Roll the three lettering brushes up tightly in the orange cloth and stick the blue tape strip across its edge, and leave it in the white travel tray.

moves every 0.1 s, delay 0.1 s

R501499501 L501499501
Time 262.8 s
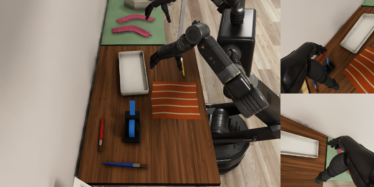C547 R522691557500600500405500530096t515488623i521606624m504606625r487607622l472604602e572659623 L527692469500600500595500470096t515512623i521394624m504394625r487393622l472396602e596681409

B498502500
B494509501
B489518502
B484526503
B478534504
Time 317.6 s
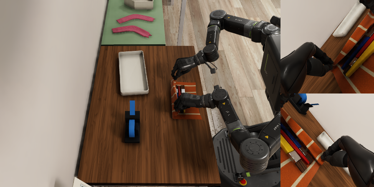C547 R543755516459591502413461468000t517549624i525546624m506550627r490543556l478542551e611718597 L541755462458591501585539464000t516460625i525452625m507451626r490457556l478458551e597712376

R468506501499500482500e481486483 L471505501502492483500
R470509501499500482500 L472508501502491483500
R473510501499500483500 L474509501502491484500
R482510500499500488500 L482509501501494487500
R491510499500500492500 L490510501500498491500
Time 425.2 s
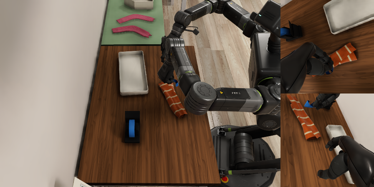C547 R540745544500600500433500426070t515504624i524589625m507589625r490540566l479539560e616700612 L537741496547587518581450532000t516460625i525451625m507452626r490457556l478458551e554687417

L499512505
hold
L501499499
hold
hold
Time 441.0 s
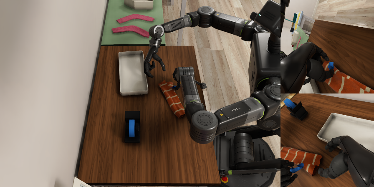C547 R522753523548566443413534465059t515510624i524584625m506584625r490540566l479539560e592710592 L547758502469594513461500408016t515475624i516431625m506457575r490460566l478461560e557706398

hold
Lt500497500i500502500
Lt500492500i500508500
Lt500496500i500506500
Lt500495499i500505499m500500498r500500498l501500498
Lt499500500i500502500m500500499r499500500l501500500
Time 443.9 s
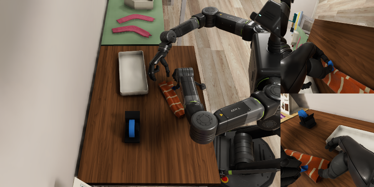C547 R527754514522573436407495463063t515508624i524586625m506586625r490540566l479539560e602717601 L547758502469594513461500408000t515462623i516446624m507456566r490459560l479459554e557706398

R508503489496500513500
R506506491497500508500
R505508493499500503500
R503510494
R503511495
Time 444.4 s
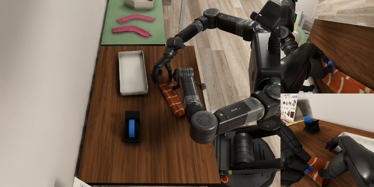C547 R530757509511573433409480464063t515508624i524586625m506586625r490540566l479539560e605721602 L547758502469594513461500408000t515462623i516446624m507456566r490459560l479459554e557706398

R502507497
hold
hold
hold
L500496499
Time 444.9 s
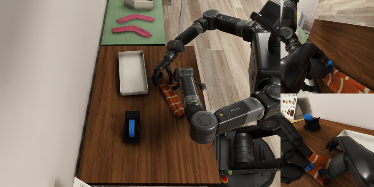C547 R530760508511573432409480463063t515508624i524586625m506586625r490540566l479539560e604722602 L547758502469594513461500408000t515462623i516446624m507456566r490459560l479459554e557706398

L499493499
L499492499
L500493499
L500493499
L499493499
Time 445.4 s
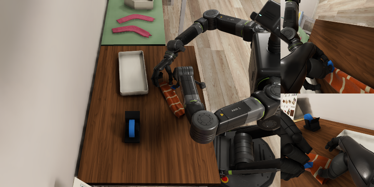C547 R530760508511573433409480463063t515508624i524586625m506586625r490540566l479539560e604722602 L547755502469594513461500408000t515462623i516446624m507456566r490459560l479459554e557704398

hold
hold
hold
R501499495
R502499492
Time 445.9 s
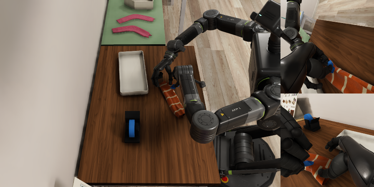C547 R530760508511573432409480464063t515508624i524586625m506586625r490540566l479539560e604722602 L546754502469594513461500408000t515462623i516446624m507456566r490459560l479459554e558704397

R502502493 L501498500
R501505497
hold
R500501500
hold
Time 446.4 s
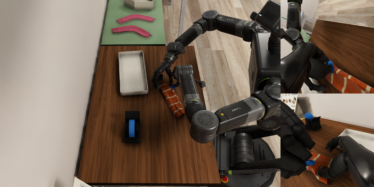C547 R530761506511573433409480464063t515507624i524586625m506586625r490540566l479539560e603722601 L546754502469594513461500408000t515462623i516446624m507456566r490459560l479459554e557704398

hold
L500497500
L499496500
L499494500
Rt499499500 L499494499
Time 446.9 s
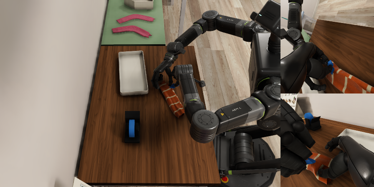C547 R530761506511573433409480464063t516507624i524586625m506586625r490540566l479539560e603723601 L546753502469594513461500408000t515462623i516446624m507456566r490459560l479459554e557703398

L498494499
L498495499
Rt498500500 L498495500
L499495500
L499496500
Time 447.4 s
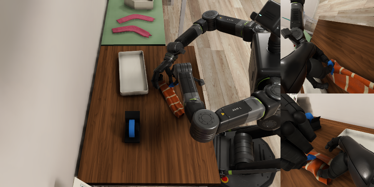C547 R530761506511573433409480463064t515507624i524586625m506586625r490540566l479539560e603723601 L544751502469594513461500408000t515462623i516446624m507456566r490459560l479459554e557703398

L500497500
hold
Rt499501500
hold
R502496500
R502490500
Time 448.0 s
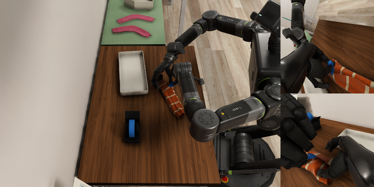C547 R530761506511573433409480463064t514507624i524586625m506586625r490540566l479539560e603722601 L544750502469594513461500408000t515462623i516446624m507456566r490459560l479459554e557703398

R504485501501500497500
R508484502505500491500t501500500
R512485504508500485500e493469500
R514486504509501483500 Le500497500
R514490504508500486500
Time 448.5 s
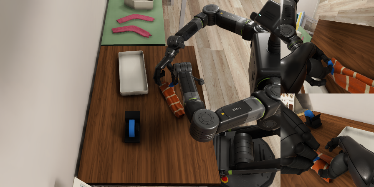C547 R535754508524576439407501463064t515507624i524586625m506586625r490540566l479539560e601710602 L544750502469594513461500408000t515462623i516446624m507456566r490459560l479459554e557702398

R515495504505500491500
R514502503
R509504502
R505505501
R503505500
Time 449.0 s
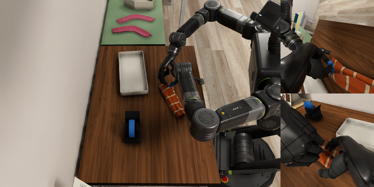C547 R540755510530576443407510464064t515507624i524586625m506586625r490540566l479539560e603708603 L544750502469594513461500408000t515462623i516446624m507456566r490459560l479459554e557702398

R502505500
R501505500
R501505500
R502505499
R502504499
